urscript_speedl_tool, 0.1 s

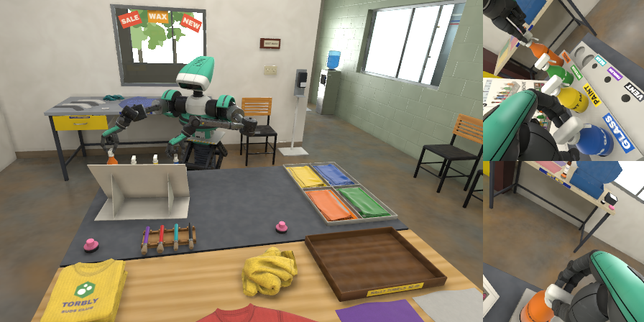R -659 577 1357, 1 99 -16, -99 -1 -13, 12, tips 15 34 123, 24 62 125, 6 61 124, -10 43 56, -22 42 51. L -335 628 1422, 3 99 -15, 98 0 19, 38, tips 15 -20 125, 23 -74 125, 7 -73 125, -10 -40 66, -22 -39 60. Base. Camera 806, 2 41 91, 100 -4 0

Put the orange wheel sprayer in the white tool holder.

speedl(in_tool([-0.003, -0.001, 0.011, 0.00, 0.00, 0.00]), a=5) # right
rq_move(255) # right
set_thumb([0.000, 0.000, 0.000]) # right
set_index([0.000, 0.000, 0.000]) # right
set_middle([0.000, 0.000, 0.000]) # right
set_ring([0.000, 0.000, 0.000]) # right
set_little([0.000, 0.000, 0.000]) # right
speedl(in_tool([0.000, 0.000, 0.000, 0.00, 0.00, 0.00]), a=5) # left
rq_move(154) # left
set_thumb([0.000, 0.000, 0.000]) # left
set_index([0.000, 0.000, 0.000]) # left
set_middle([0.000, 0.000, 0.000]) # left
set_ring([0.000, 0.000, 0.000]) # left
set_little([0.000, 0.000, 0.000]) # left
set_base([0.000, 0.000, 0.00])
